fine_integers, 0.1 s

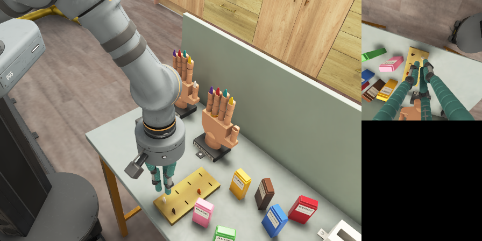R 570 -177 92, 5 -5 -100, -96 -29 -4, 13. Base. Camera 625 -529 682, -5 70 -71, 99 11 4
57000,-17682,9235,25138,-18716,1085,1300,0,0,0

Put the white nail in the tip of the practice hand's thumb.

56941,-17763,8035,25142,-18704,1089,1300,0,-3,-2
